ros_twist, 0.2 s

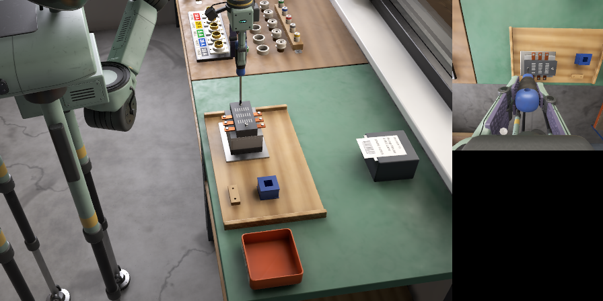R 581 -12 273, 1 0 -100, -14 -99 0, 31. Base. Camera 219 -1094 1012, 20 69 -69, 96 -30 -1

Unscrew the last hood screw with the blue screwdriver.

twist: {linear: {x: -0.001, y: -0.004, z: -0.005}, angular: {x: -0.01, y: 0.00, z: 1.86}}
gripper: {position: 0.022}
cmd_vel: {linear: {x: 0.000, y: 0.000}, angular: {z: 0.00}}
